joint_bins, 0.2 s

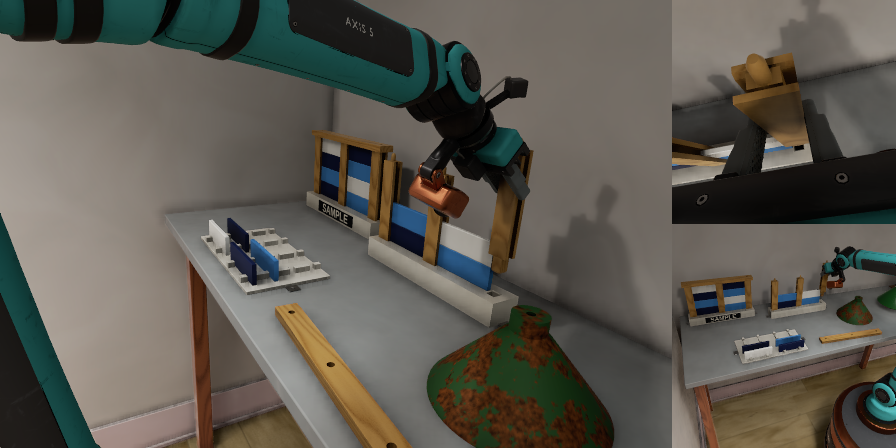R joints 8 -15 115 -20 35 -153, 645 -127 228, 69 -29 -66, -39 -92 0, 34. Base. Camera -67 -318 371, 77 57 -30, 60 -80 5

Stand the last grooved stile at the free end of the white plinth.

128 128 132 125 124 131 1 128 128 128
